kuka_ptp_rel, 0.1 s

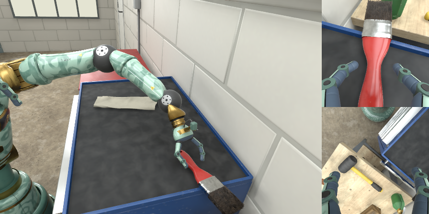R joints 147 19 -112 75 137 -101 -39, 383 -58 258, 0 0 -100, 0 100 0, 83, tips 0 -50 96, 0 49 97. L joints -66 142 44 60 -21 27 -138, 619 235 35, 66 -39 -64, -51 -86 0, 41, tips 0 27 96, 0 -26 97. Torso joints 358. Camera 712 -141 425, -40 75 -52, 87 49 4

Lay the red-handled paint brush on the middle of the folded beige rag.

R: PTP_REL {A1 -0.02, A2 0.03, A3 -0.01, A4 0.10, A5 -0.01, A6 0.07, A7 0.03}
L: PTP_REL {A1 0.11, A2 0.93, A3 -2.41, A4 -0.28, A5 5.26, A6 -0.66, A7 -3.77}
L: GRIP(41.7)
